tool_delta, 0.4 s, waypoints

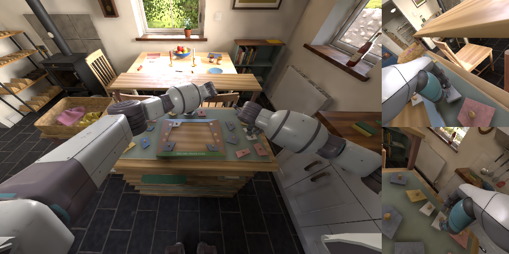R 375 594 479, 7 100 1, 93 -7 35, 26, tips 21 35 153, 34 82 154, 9 81 154. L -12 619 696, -5 100 3, 92 6 -38, 0, tips 22 -47 153, 34 -69 155, 9 -66 154. Base. Head 0 49. Camera 663, 0 75 66, 100 0 0

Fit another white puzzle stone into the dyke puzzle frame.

R500500500t500500500i500500500m500500500 L495499461500501514499t500495498i499504499m500502499 B500500500 E500499
